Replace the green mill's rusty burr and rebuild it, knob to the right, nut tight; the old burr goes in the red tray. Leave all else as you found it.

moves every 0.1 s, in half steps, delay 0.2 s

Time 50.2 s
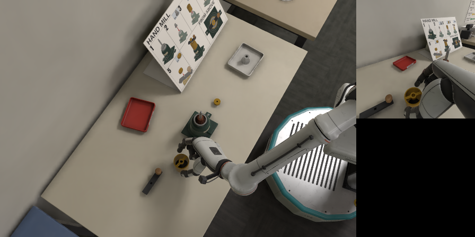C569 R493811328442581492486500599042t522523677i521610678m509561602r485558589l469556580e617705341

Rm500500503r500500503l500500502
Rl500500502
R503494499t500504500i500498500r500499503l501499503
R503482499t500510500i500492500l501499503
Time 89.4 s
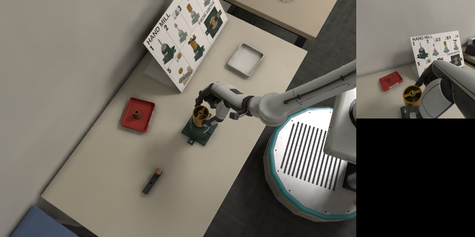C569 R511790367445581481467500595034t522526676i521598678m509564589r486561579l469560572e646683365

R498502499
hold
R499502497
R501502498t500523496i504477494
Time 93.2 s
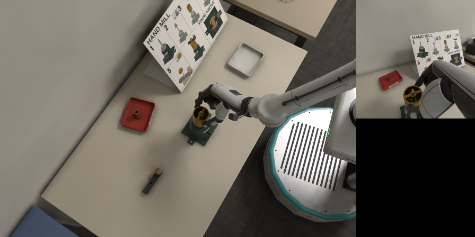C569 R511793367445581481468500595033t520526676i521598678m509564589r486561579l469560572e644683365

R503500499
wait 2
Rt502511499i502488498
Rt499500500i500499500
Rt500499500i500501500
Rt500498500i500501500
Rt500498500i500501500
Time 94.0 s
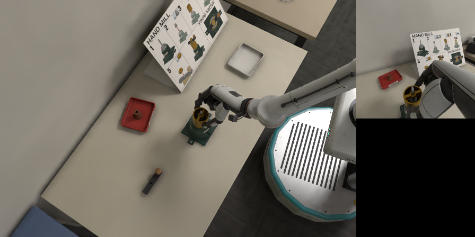C569 R511794366445581481467500595037t520524677i521601679m509564589r486561579l469560572e643684365

R502496501t500497500i500502500
R502486501t501493500i500511499m500498506r500500504l501497503
R503472502t501491500i500516499m500497510r500498505l500498504
R503456502t501494500i500512499m500498512r500497510l501497508
R503444502t501499500i500504500m500500509l501499504
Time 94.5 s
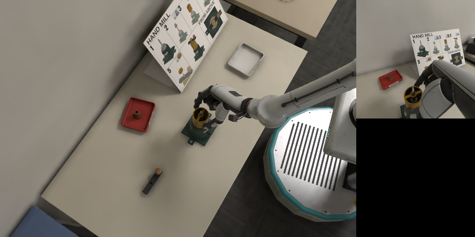C569 R511791366445581481468500595049t520517677i521614678m509561596r486559584l469557575e645683365

R503438502m500501506r500500505l502497505
R503442502m500500504r500500503l501499504
R502454501r500500503
R502468501
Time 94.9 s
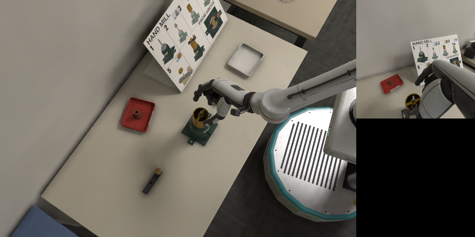C569 R511778366445581481467500595050t521517677i521615678m509562605r486558591l470555582e651681366

Rr500499502l500501502
R502494501
Rl500500501
hold
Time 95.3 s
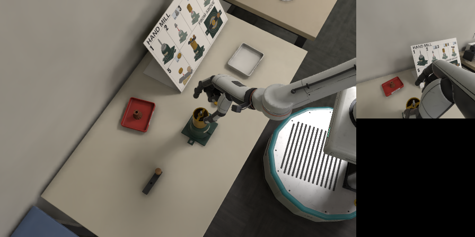C569 R511775366445581481467500595050t521517677i521615678m509561605r486557593l469555584e653681366

hold
Rt500497501i501505501m499500506
Rt500487502i505515502m498503529
Rt500476500i507527500m498531559
Rt500472498i508526499m500577564
Rt500480497i508514499m502575542
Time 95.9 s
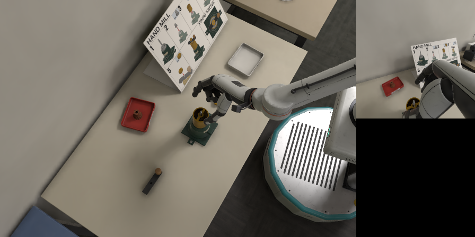C569 R511775366445581481467500595084t521500678i527636679m507575651r486557593l469555584e653681366

Ri506507498m502551514
Rm501524500
hold
Rm500507499
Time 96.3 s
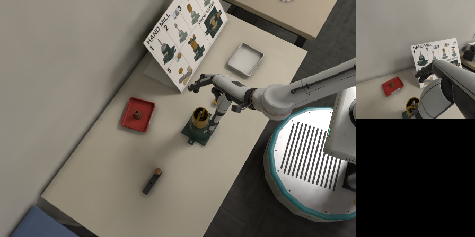C569 R511775366445581481467500595136t521485675i534648677m509645679r486557593l469555584e653681366

Ri500501500
Rt500505501i500497501m500499500
R496494495501496498500t500511501i500489501m500493500
R486488485503492495500t500515501i500485501m500488500
R473488472506488492500t500513500i500487500m500488500
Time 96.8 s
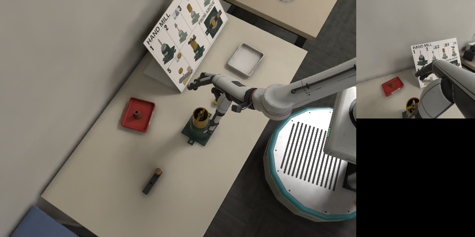C569 R511775366445582481466500594134t521490676i534644678m509647678r486557593l469555584e653681366

R462492459510484490500t500512500i500488500m500488500
R457498456511480488500t500513500i500488500m500488500
R456496455511480488500t500515500i500488500m500488500
R456496455511480488500t500513500i500488500m500488500
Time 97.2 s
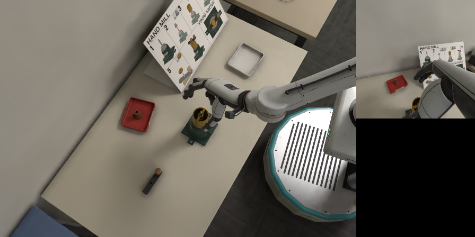C569 R504774359453586480457498590105t521505677i534628678m509633678r486557593l469555584e645683364

R455494452511480488500t500511500i500488500m500488500
R456496455509480487500t500509500i500488500m500488500
R457496453508480488500t500509500i500488500m500488500
R457498453510480490500t500508500i500488500m500488500
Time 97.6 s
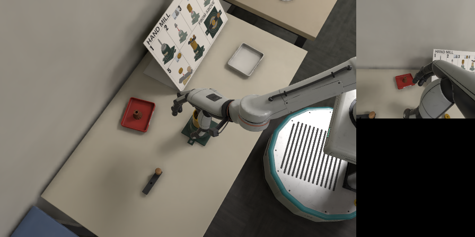C569 R495774349466592481444496583073t521521677i534613678m509618678r486557593l469555584e634688360

R457500453510480490500t500509500i500490500m500488500
R454506454510480490500t500509500i500495500m500489500
R456514455510480490500t500502500i500497500m500495500
R457526453510480490500t500503500m500496500
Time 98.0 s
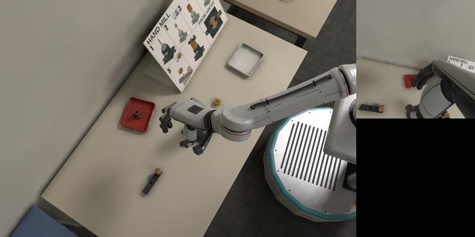C569 R486775338478596484432496573048t521531677i534599678m509602678r486557593l469555584e622696356

R457536453510480490500i500497500
R462552457507482490500t500499500i500499500m500499500
R468562466506484492500t500501500i500501500
R477570474505488496500t500501500i500501500
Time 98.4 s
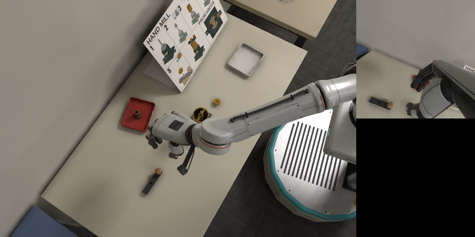C569 R475784327491599489420499560041t521535677i534596678m509597678r486557593l469555584e609709350

R484574481503492499500
R491578489500496500500
R495576497
R500564500499500502500
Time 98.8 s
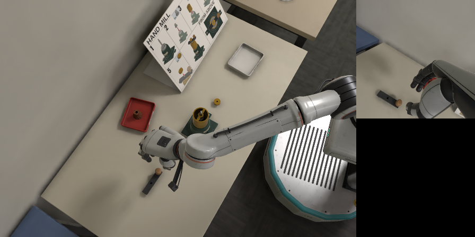C569 R472798323495600492416500555041t521535677i534597678m509597678r486557593l469555584e602719347

R502544501
R503522502
hold
R503498502
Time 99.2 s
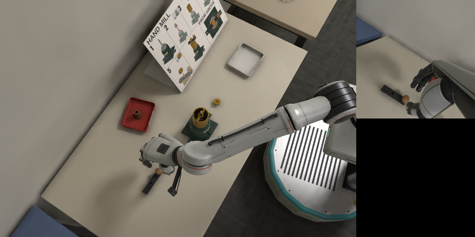C569 R471811322495600492416501554041t521535677i534597678m509597678r486557593l469555584e600722346

R502498501
Rt500502500i500499500m500499500
R503506499t500504499m500498499
R501516498t500501500m500499500
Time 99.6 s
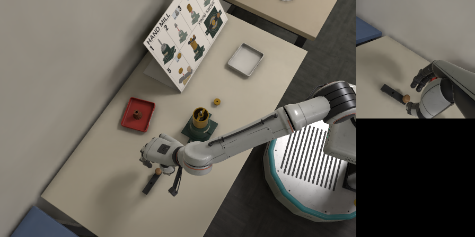C569 R471812322495600492416500555040t521536677i534597678m509597678r486557593l469555584e600722346

R501526496500498500500t500505499i500497499m500497499
R499530494t501512497i499494498m500494498r500501496l501501497
R498528496t500499500i500500501m501500500r500500499l501500499
R499522497t500496501i500502501m500502501r500500501l500500501
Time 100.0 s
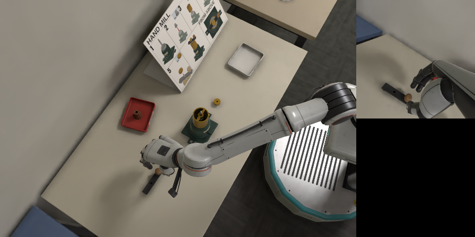C569 R471817321495600492416501554031t522542676i533594677m509594677r486557593l470555584e599724345

R501514498
R503512499
R502510501
Rl501500500
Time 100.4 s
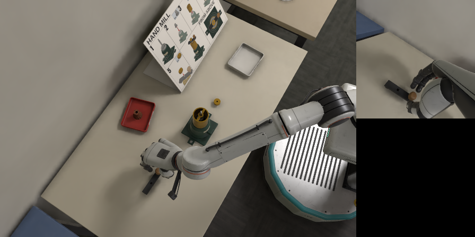C569 R470821321495600492416501554036t521538676i533595678m509595678r486557594l469555585e598727345

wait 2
Rt500501500i500499500m500499500
Rt500505500i500495500m500495500
hold
Rt500504500i500495500m500495500
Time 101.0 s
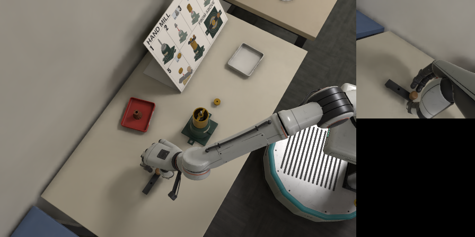C569 R470822321495600492416500554034t522539677i533594678m509594678r486557594l470555585e598727345

Rt500504500i500495500m500495500
Ri500495500m500495500
Rt500504500i500495500m500495500
Rt500504500i500494500m500495500
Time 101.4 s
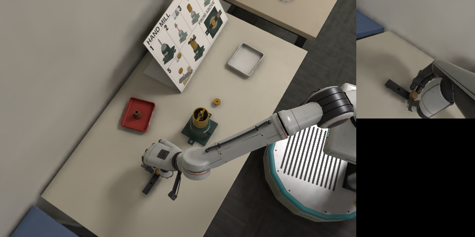C569 R470822321495600492416500554023t522544677i533588678m509588678r486557594l470555585e598727345

Rt500499500i500495500m500495500
Ri500497500m501500500
Rt500508497i499497498m500497498r500500499l500500499
Rt501520494i499494497m500494496r500500496l500500496
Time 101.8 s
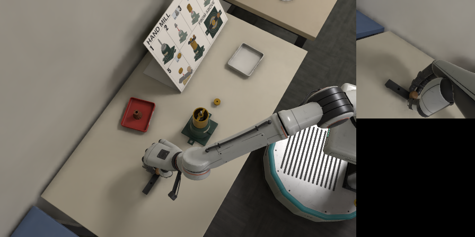C569 R470822321495600492416500554017t522545677i534583679m509583678r486557594l470555585e598727345

Rt502524493i498491497m499491496l501500496
Rt502519495i499492498m499492497r500500496l501501496
Ri498492497r500500496l501501496
Ri498491497m500491496r500500496
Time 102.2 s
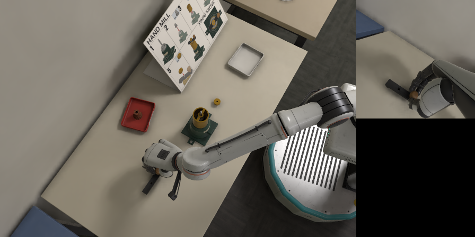C569 R470822321495600492416500554013t521548676i534583678m509584678r486557590l470556581e598727345

Rr500501496l501501497
Rt502519494m500490496r500501496l500501497
R502486501r499501496l500501497
R502470501i498490496r499501496l500501497
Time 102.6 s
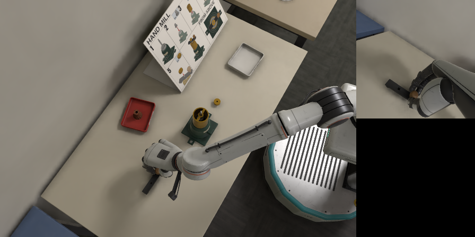C569 R470822321495600492416500554013t522548676i533583678m509584678r486557585l470557577e598727345

R503440502t502522493i498489496m499489495l500501497
R503416502t503524492i498488496m499488495r500502498l500501498
R507396505i498488496r500502498
R510388510l500501499
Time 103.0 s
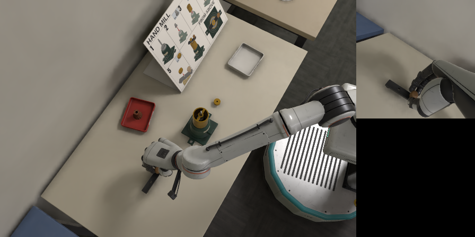C569 R470812321495600492416500554013t522549676i534582678m508583678r486558581l469559573e600723345

R516384516t502523492r499502499
R523388526
R534392538
R545402551501500498500
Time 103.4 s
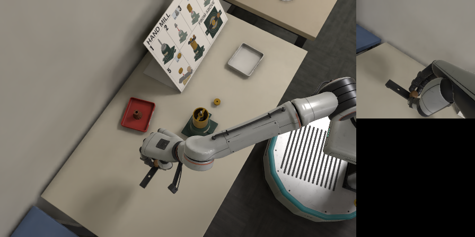C569 R473788324495600492416500554012t522549676i534582678m508583678r486561580l469560572e606714348

R557420566
R569438579
R578460588501500498500
R580476592
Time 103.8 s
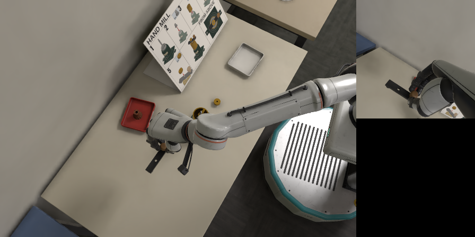C569 R482772335495600492416500554012t522549676i534582678m508583678r485561580l469560572e619698356

R584488597502500497500
R584494597
R584498597502500497500
R581500594
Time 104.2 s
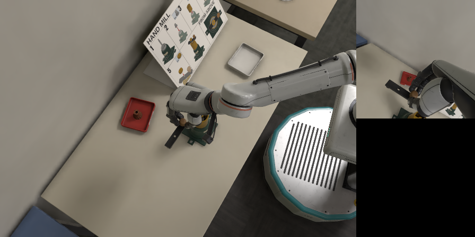C569 R501768357495600493416500554012t522549676i534582678m508583678r485561580l469560572e637686365

R568506578
R552518558
R532524534
R513524514
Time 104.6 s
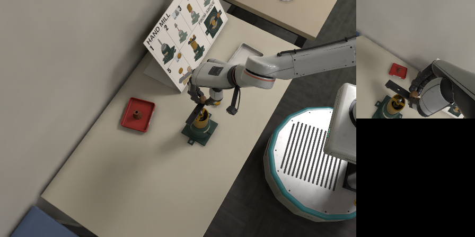C569 R516770374495600493416500553012t522549676i534582678m508583678r485561580l469560572e650681369

R503516502
R500506500501500498500
hold
R503496499
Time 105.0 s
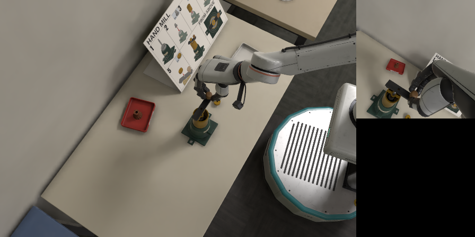C569 R517774376496600494416500554012t522549676i534582678m508583678r485561580l469560572e650681370

hold
R504498501501498503500
R504502501498498506500
R506504502498498506500i497487495
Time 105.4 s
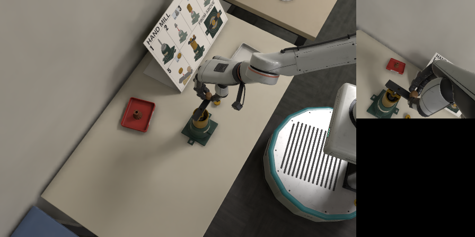C569 R517774376496600494415500553012t522549676i534582678m508583678r485561580l469560572e650681370

R506504502500498507500
R503504502
R501504503
R501502503499500502500
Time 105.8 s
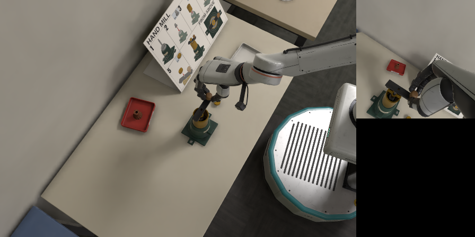C569 R518775376492599494415497552012t522549676i534582678m508583678r485561580l469560572e652681370

R504500501
R508498498
R507498497
R503500499
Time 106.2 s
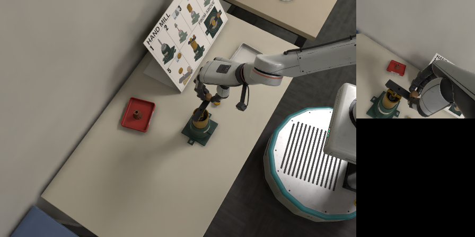C569 R517776376491599493415496552012t522549676i534582678m508583678r485561580l469560572e653681370

R501500503
R499500504
R497500505
R499500504
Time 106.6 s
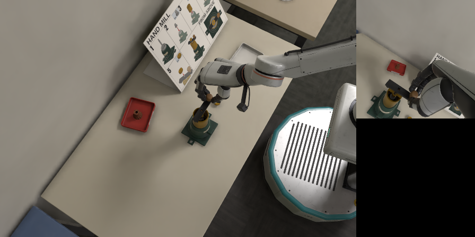C569 R518777376491599493415496552012t522549676i534582678m508583678r485561580l469560572e652681370

R504498501
R508498498
R508500498
hold
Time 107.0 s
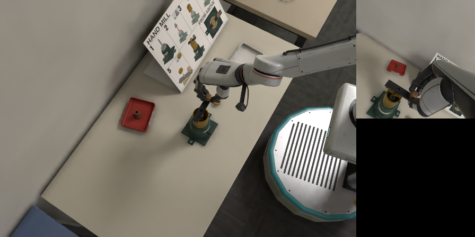C569 R517777376491599493415496552012t521549676i534582678m508583678r485561580l469560572e652681370

R501500503
R499502502
R500504500
R502500501
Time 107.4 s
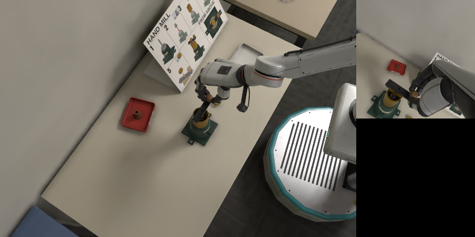C569 R517778376491599493415496552012t522549676i534582678m508583678r485561580l469560572e652681370

hold
hold
R502498501501500498500
R500500500504500498500
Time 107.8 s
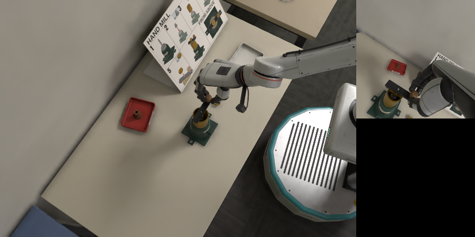C569 R517778376491599493415496552012t522549676i534582678m508583678r485561580l469560572e652681370

R503502499504500498500
R506504499
R504504501
R502504501
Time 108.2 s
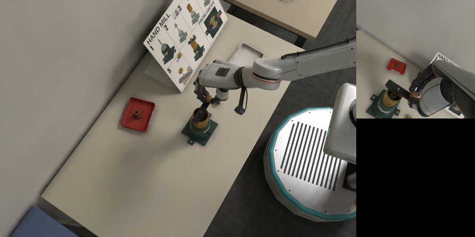C569 R517779375493600496415496552012t522549676i534582678m508583678r485561580l469560572e651681369

R501504503
R503502502
hold
R504498501
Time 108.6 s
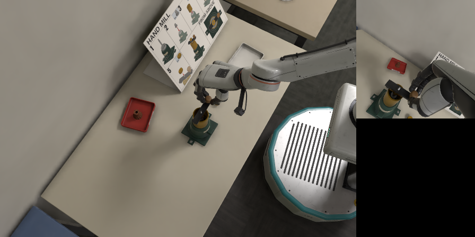C569 R517781375493600495415496552012t522549676i534582678m508583678r485561580l469560572e650681369

hold
hold
Rt501517494i498490496m500491496
R502496501t500506499i499497499m500497499
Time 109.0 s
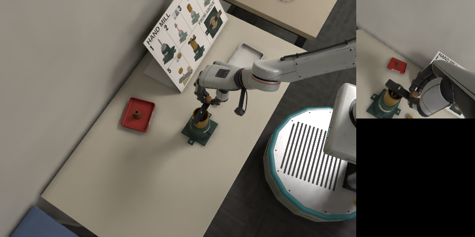C569 R517781375493600495415496552012t522549676i534582678m508583678r485561580l469560572e650681369

Rt500499500i500501500m500501500
Rt500499500i500501500
Rt500499500i500502500m500502500
Rt500498500i500502500m500502500
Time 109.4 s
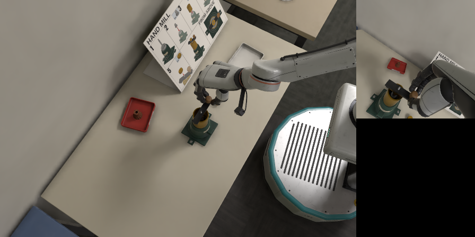C569 R517781375493600495415496552016t521547676i534584678m508585678r485561580l469560572e650681369

Rt500495500i500507500m500507500r500499502l500499502
Rt500493500i500508500m500508500r500500505
Rt500496500i500506500m501505500r500498505l501497507
Rr500498509l502496506
